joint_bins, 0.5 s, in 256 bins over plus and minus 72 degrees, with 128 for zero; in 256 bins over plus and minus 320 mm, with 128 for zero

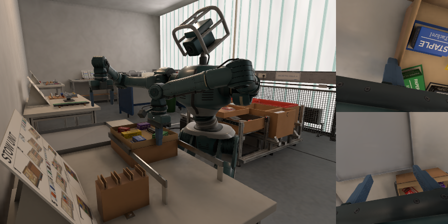R joints 102 95 -78 117 -80 112 -39, 303 -447 986, 0 0 -100, -89 46 0, 90. L joints 103 6 -104 96 -78 76 59, 388 -49 869, 0 0 -100, -48 -88 0, 0. Torso joints 303. Base. Camera 1072 376 1169, -85 -48 -21, -49 87 -1

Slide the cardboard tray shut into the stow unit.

128 128 128 128 128 128 128 208 128 127 128 128 128 128 129 0 128 128 128 128
